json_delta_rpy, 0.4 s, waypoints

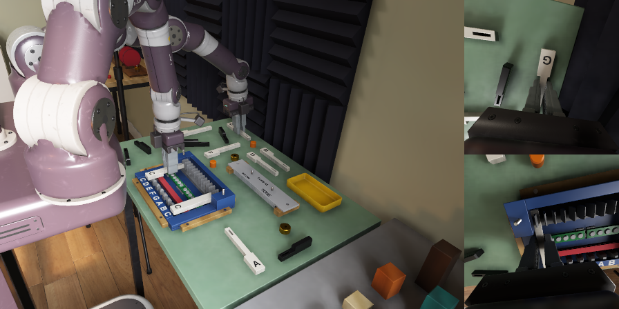R 317 82 29, 1 0 -100, 1 -100 0, 16. L 642 215 17, 11 -1 -99, 99 -3 11, 11. Base. Camera 16 -668 541, 48 71 -50, 84 -54 5

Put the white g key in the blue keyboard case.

{"right": {"position": {"x": -0.2, "y": 0.0, "z": 24.1}, "rotation": {"roll": 0.0, "pitch": 0.0, "yaw": 0.1}}, "left": {"position": {"x": 0.1, "y": 0.0, "z": 24.9}, "grip": 0.07}, "base": {"forward": 0.1, "left": 0.0, "turn_left": 0.0}}
